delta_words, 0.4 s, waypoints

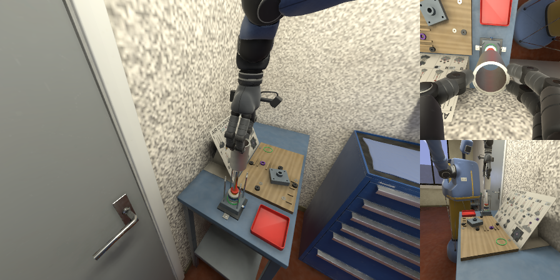R 102 271 404, 1 100 1, -54 1 -84, 50, tips 0 -37 176, 15 35 178, -15 37 178. Base. Camera 619, 0 55 83, 100 0 0

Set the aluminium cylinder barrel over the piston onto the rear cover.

R down 148 away 1 tipleft 1 close 15t500517496i500487497m500485497
